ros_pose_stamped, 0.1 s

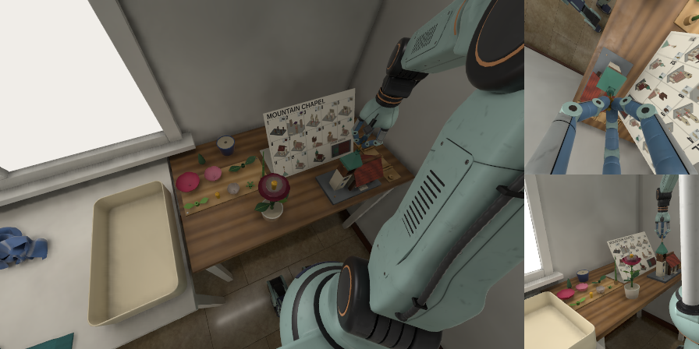R 349 -250 292, -2 0 -100, 100 6 -2, 1, tips 0 -11 147, 6 4 146, -6 4 146. Base. Camera 38 189 763, 52 -17 -84, -31 -95 0
pose: {position: {x: 0.3489, y: -0.2495, z: 0.2920}, orientation: {x: -0.684, y: -0.730, z: 0.008, w: 0.008}}
gripper: {position: 0.0013}
thumb: {thumb_x: 0.0000, thumb_y: -0.0113, thumb_z: 0.1465}
index: {index_x: 0.0058, index_y: 0.0041, index_z: 0.1460}
middle: {middle_x: -0.0062, middle_y: 0.0042, middle_z: 0.1463}
base: {forward: 0.0000, left: 0.0000, turn_left: 0.000}

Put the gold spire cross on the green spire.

pose: {position: {x: 0.3491, y: -0.2496, z: 0.2861}, orientation: {x: -0.684, y: -0.729, z: 0.008, w: 0.007}}
gripper: {position: 0.0000}
thumb: {thumb_x: 0.0000, thumb_y: -0.0026, thumb_z: 0.1417}
index: {index_x: -0.0039, index_y: -0.0026, index_z: 0.1400}
middle: {middle_x: 0.0032, middle_y: -0.0023, middle_z: 0.1400}
base: {forward: 0.0001, left: -0.0002, turn_left: 0.000}
